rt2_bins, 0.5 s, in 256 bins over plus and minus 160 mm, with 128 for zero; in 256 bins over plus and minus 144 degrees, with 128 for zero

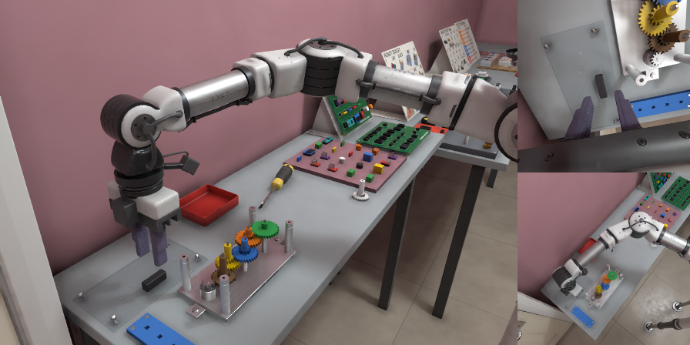R 533 535 874, 0 0 -100, -95 -33 0, 32. Base. Camera 12 692 1275, 73 -52 -44, -58 -82 1

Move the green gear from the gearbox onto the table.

0 118 70 155 128 128 128 180 128 128 128
